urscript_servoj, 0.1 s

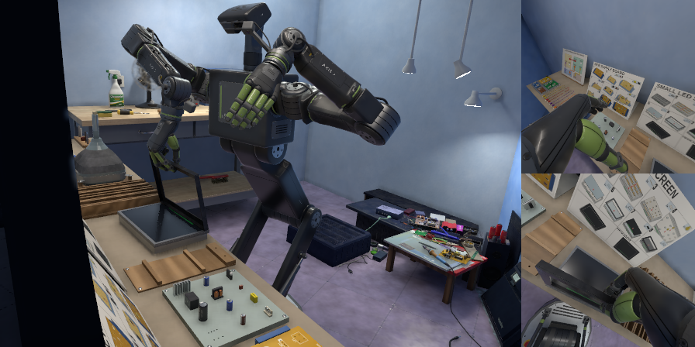R joints 120 4 -117 100 105 -68 102, 391 44 193, -41 6 -91, 88 -24 -41, 0, tips 15 39 124, 23 51 126, 6 53 125, -10 43 56, -22 42 51. L joints 65 76 -26 126 72 -94 91, 437 329 388, 36 -42 -83, -76 -65 1, 96, tips 15 12 123, 21 -106 124, 4 -106 125, -13 -107 122, -28 -104 102. Torso joints 409. Base. Camera 1064 946 513, -73 -62 -29, -66 75 5
servoj([2.0935, 0.0637, -2.0445, 1.7465, 1.8350, -1.1792, 1.7748]) # right
rq_move(255) # right
set_thumb([0.015, 0.039, 0.124]) # right
set_index([0.023, 0.051, 0.126]) # right
set_middle([0.006, 0.053, 0.125]) # right
set_ring([-0.010, 0.043, 0.056]) # right
set_little([-0.022, 0.042, 0.051]) # right
servoj([1.1398, 1.3341, -0.4485, 2.1944, 1.2640, -1.6324, 1.5928]) # left
rq_move(0) # left
set_thumb([0.015, 0.012, 0.123]) # left
set_index([0.021, -0.106, 0.124]) # left
set_middle([0.004, -0.106, 0.125]) # left
set_ring([-0.013, -0.107, 0.122]) # left
set_little([-0.028, -0.104, 0.102]) # left
set_torso([0.409])
set_base([0.000, 0.000, 0.0000])

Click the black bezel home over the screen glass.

servoj([2.0994, 0.0631, -2.0395, 1.7536, 1.8389, -1.1830, 1.7813]) # right
set_thumb([0.018, 0.055, 0.118]) # right
set_index([0.021, 0.043, 0.122]) # right
set_middle([0.006, 0.048, 0.122]) # right
set_ring([-0.011, 0.043, 0.055]) # right
set_little([-0.021, 0.041, 0.052]) # right
set_base([0.000, 0.000, 0.0001])
